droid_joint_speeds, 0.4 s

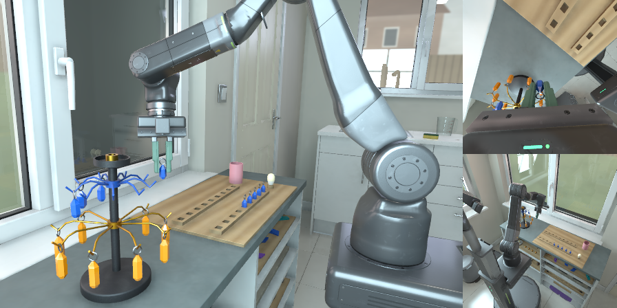R joints -10 38 75 12 74 60, 565 75 195, -14 18 -97, -80 -59 0, 16. Torso joints 489. Base. Camera 153 710 381, 34 -92 -19, -93 -36 3

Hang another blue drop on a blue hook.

[-0.25, 0.08, -0.27, 0.12, 0.02, 0.82, 1.00, 0.000, 0.000, 0.000, 0.000]
